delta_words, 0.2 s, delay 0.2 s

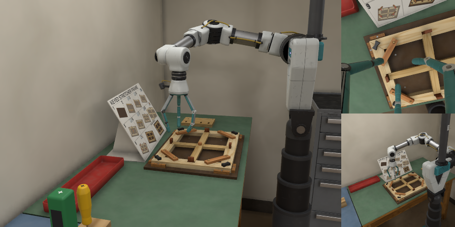R 24 408 1220, -2 100 -1, 88 2 47, 76, tips 0 -45 200, 38 22 199, -38 22 199. Base. Camera 556, -1 27 96, 100 2 0

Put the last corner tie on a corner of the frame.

R right 52 up 84 away 26 tipaway 1 tipright 1t500500500i500500500m500500500 B500500500
